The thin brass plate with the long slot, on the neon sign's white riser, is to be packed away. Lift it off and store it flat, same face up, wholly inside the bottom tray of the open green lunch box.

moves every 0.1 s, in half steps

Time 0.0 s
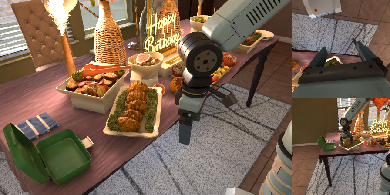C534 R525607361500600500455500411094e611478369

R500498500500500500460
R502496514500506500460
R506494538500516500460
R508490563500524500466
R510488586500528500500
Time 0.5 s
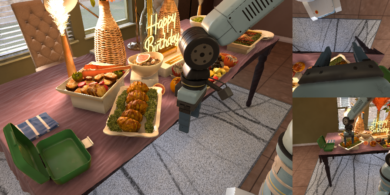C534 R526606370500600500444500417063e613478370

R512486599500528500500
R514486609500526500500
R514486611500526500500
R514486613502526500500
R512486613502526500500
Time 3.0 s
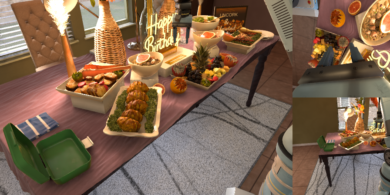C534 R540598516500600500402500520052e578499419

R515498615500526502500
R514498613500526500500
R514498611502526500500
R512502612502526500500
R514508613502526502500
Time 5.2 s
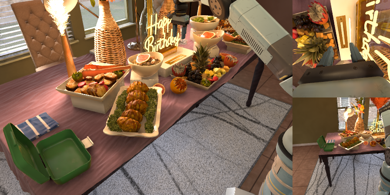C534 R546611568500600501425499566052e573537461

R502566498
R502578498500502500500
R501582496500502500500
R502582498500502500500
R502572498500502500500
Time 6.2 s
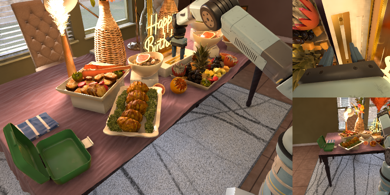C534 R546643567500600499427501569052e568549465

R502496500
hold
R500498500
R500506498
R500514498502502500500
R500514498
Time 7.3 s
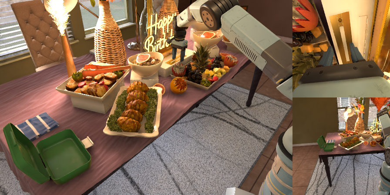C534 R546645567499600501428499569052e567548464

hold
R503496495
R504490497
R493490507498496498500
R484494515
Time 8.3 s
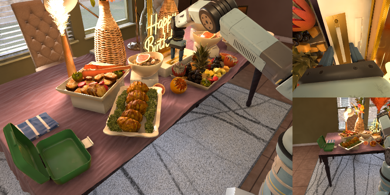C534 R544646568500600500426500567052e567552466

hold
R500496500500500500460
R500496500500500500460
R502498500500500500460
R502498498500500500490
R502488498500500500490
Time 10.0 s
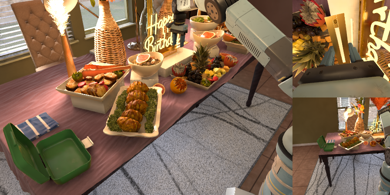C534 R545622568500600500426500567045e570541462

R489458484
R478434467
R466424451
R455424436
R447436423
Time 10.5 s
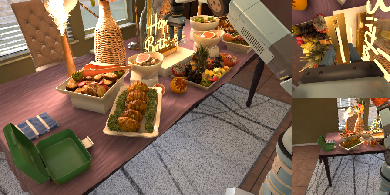C534 R538608558500600500426500567045e568531452

R442454416500496500500
R437470411500490500500e472454428
R435482409500484500500
R434490407500478500500
R436494407498476500500
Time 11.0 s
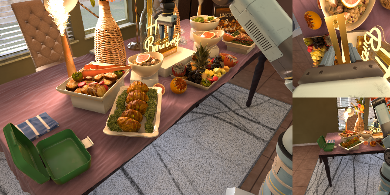C534 R522601535500600501419500559045e562518434

R434496407498474500500
R436496407500474500500
R434494407500476500500
R434494407500476500500
R434496407500476500500
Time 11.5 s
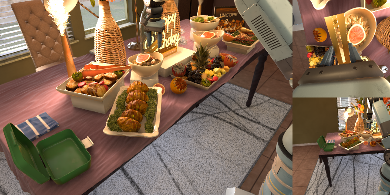C534 R504601510500600500408500539045e559511419

R436494407500476500500
R437496409498476500500
R434496407498474500500
R434496407500474500500
R436494407500476500500
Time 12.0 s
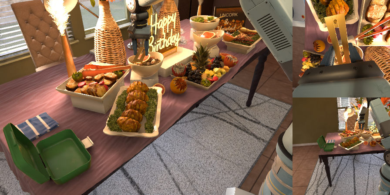C534 R487601486500600500401500517045e557508407

R434496407500476500500e483498456
R434496407500476500500e483500456
R434496407500474502500e483502460
R437494409498474502500
R434494407498476500500
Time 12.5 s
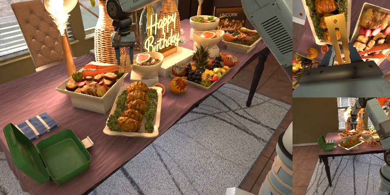C534 R470601461500600500400500494045e553507396

R435496409500476500500
R434498407500476500500
R436494407500476500500
R436496407500474500500
R436496407500474502500
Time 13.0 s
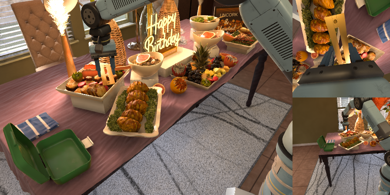C534 R453601437500600500404500472045e547511388

R434496407500476502500
R434498407500476500500
R435506409500476500500
R437518411498474500500
R439528413498474500500
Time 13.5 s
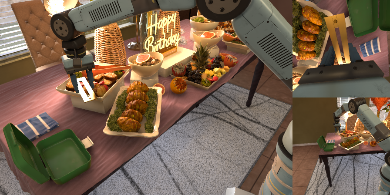C534 R436603413500600500413500451045e539518380

R442544416500478500500
R447556422500480502500
R450564427500486502500
R453570433
R458574442
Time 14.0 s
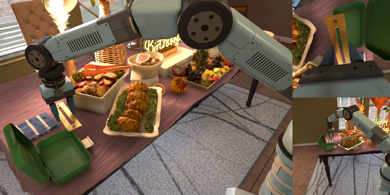C534 R423617394500600500421500439045e528533373

R468572451
R475562459
R481546471
R489528482
hold
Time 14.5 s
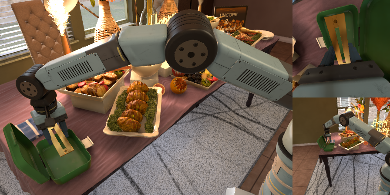C534 R415634383500600500421500439045e521544370

hold
hold
hold
R502516500
R502540500
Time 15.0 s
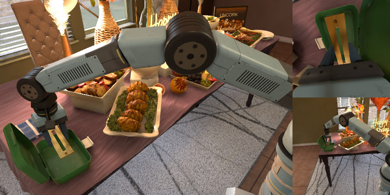C534 R415636383500600500421500439045e521544369

R502562500
R502568500500498500500
R502566500
R502560500
R502546500
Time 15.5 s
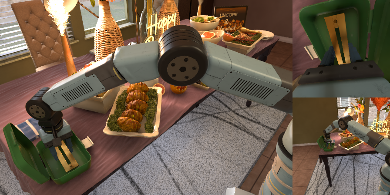C534 R415654383500600500422500438045e517552370

R502536500
R502522500
R502510500
R502502500
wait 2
R500498500
R500498500500500500514
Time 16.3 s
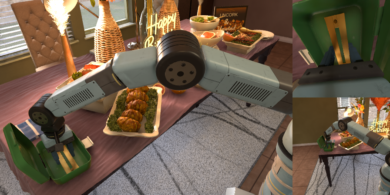C534 R415660383500600500422500438045e516555370

hold
hold
R502496500
R502492500
R502472500
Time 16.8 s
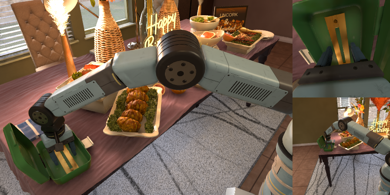C534 R415659383500600500422500438059e516555370

R502448498
R502420498
R500404500500500500535e517462491
R500394500
R502398498
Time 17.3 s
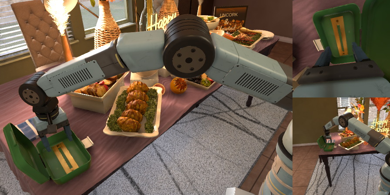C534 R415638383500600500422500438071e520546369

R502412502
R502434502
R500462502
R502484500
hold
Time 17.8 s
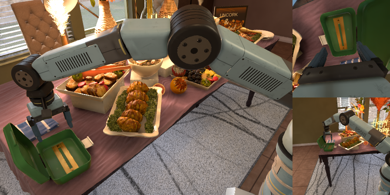C534 R415626383500600500422500438094e523541369

hold
R500498500
hold
hold
hold
hold
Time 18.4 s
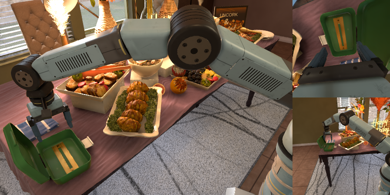C534 R415626383500600500422500438094e522541369

hold
hold
hold
hold
hold
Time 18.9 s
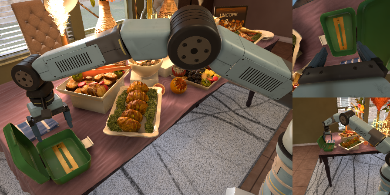C534 R415626383500600500422500438094e522541369

done
